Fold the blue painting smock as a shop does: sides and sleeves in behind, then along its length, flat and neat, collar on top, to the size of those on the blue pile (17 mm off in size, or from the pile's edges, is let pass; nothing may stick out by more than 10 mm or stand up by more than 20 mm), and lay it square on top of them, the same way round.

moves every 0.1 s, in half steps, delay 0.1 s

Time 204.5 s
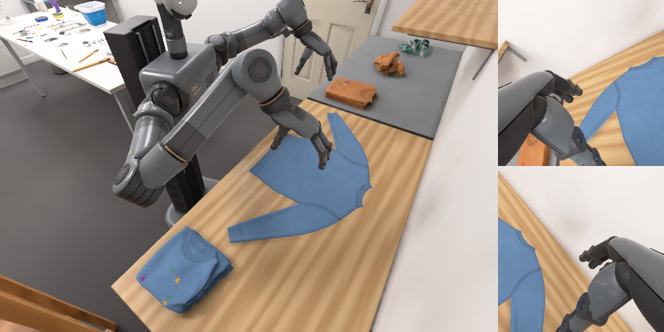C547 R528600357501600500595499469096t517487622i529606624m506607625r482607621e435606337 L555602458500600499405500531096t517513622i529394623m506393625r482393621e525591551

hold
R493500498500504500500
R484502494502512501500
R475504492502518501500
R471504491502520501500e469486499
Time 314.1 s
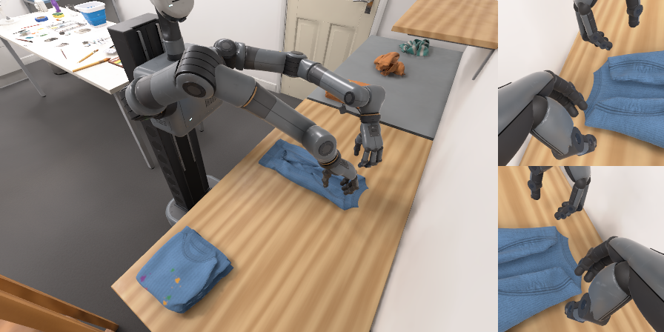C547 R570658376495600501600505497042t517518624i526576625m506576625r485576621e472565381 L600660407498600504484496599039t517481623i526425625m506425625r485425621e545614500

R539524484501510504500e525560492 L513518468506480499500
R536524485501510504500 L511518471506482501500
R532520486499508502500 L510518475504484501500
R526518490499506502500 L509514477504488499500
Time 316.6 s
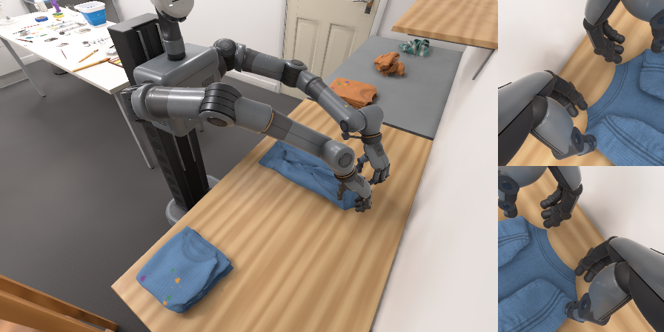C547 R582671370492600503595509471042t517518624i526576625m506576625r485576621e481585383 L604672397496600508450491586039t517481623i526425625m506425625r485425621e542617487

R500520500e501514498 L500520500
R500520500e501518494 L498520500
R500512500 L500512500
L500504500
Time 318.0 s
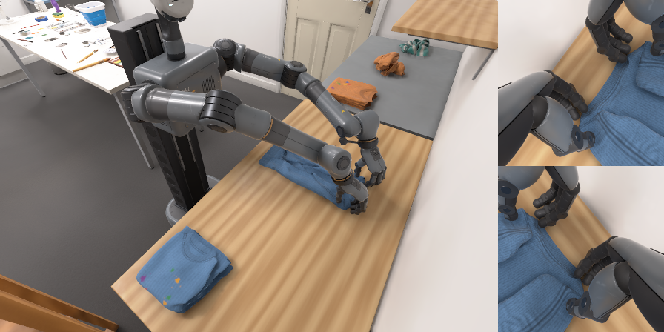C547 R581676371491600503594510469029t517524624i526570624m506568625r486568621e481589380 L603676397495600508448490585025t517475624i525432625m506434625r486433621e542618487

R493504504501500504500t500505500i500496501m500494500r501494499 L495502503503500503500t500496500i500505500m500506500r501506500
R493504504501500504500t500505500i500496501m500494500r501494499 L497502503502500501500t500496500i500505500m500506500r501506500
R493504504501500504500t500505500i500495500m500494500r501494500 L497502505504500501500t500496500i500505500m500506500r501506500
R493506504501500504500t500505500i499493500m500494500 L497502505t500495500i500505500m500506500r501506500
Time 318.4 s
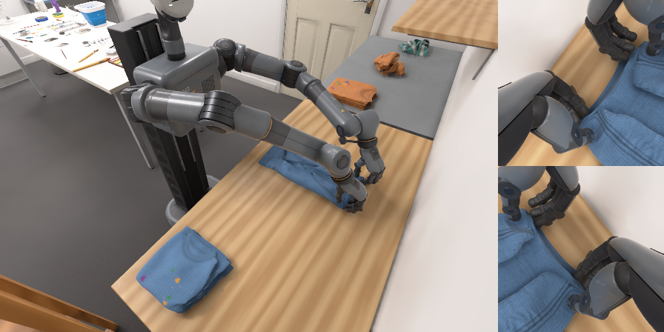C547 R580676372489599504594511469017t517529624i525565625m506560625r486560621e480588380 L602676398493599511448488585014t517470624i525438625m506441625r486441621e542618487

R493506504501500506500t500505500i499494500m500494500r500495500 L497502503502500501500t500495500i500505500m500506499r501506499
R493504504t500505500i499494500m500494500r500494500 L497502505502500501500t500495500i500505500m500506499r501506499
R495504503501500504500t500506499i499493499m500493499r500494500 L497502505502500501500t500495500i500505500m500506500r501506500
R495504503501500504500t500506500i499493500m500493499r500495500 L497502505502500501500t500494500i499506500m500505500
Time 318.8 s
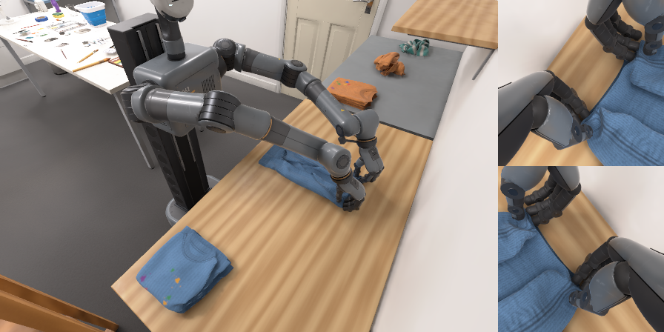C547 R579676372487599505594514469005t517534624i524558625m506554625r487553621e480588380 L601676399493599512448486584004t517466624i524443625m506447625r487448621e542617488

R493504504t500506500i499494500m500493499r501494500 L497502503502500501500t500493500i499506500m500505500r500504500
Rt500506499i499494499m500495499 L497502503t500492499i499507499
Rt500507499i499493498 Lt501489497i499507498m500505498
Rt502518494i499490496m500493496 Lt503473490i499516494m500510495
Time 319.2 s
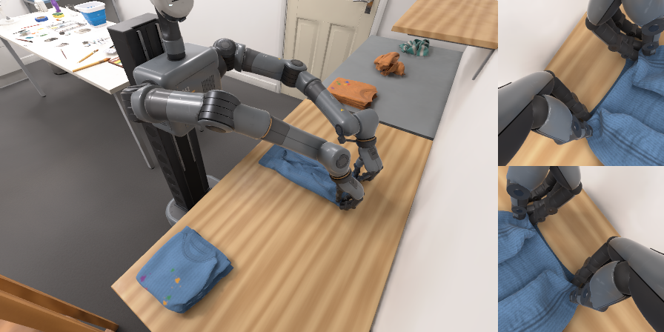C547 R578676373486599505594515469000t517536625i524553625m506551626r487548621e480588379 L600676400492599513448485584001t516465625i524446626m506449626r487452621e542617488

R500502500500500502500t504531486i499483492m500489494 Lt505460481i498523489m500514492
Rt506541478i498477489m500485492 Lt506457477i498526487m500515491
hold
Lt507457477
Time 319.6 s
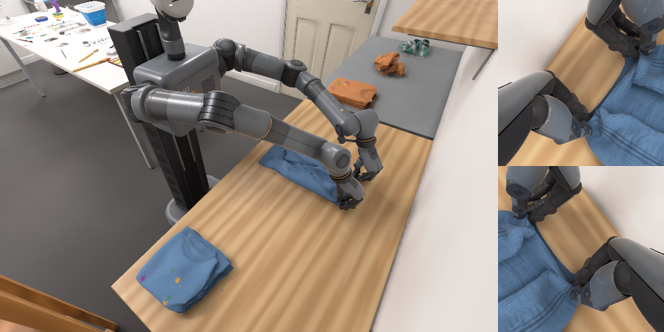C547 R578676373485599505594516469000t517539624i524551625m506551626r487548621e480588379 L600676400492599513448485584000t516464625i524448625m506449626r487452621e542617488

Ri498477488
Rm500485491
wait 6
R496492501499498496500 L497492505498500499500
R491480504497498495500 L492480508495502497500
R485470508496498493500e482460484 L488470511493502496500
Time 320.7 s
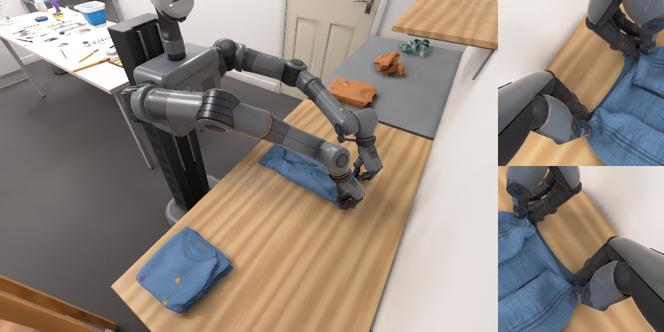C547 R578674373487599504594514470000t516539624i524551625m506551626r487548621e479584379 L600675400493599512449487585000t516464625i524448625m506449626r487452621e543617492

R482466511498498490500e475460475 L485466514493502496500
R480466513498498490500t506539479e474460477 L481466517493502496500
R479466513498498492500e472464478 L481466517493504498500
R478466518499498494500e469470474 L479466517493504498500
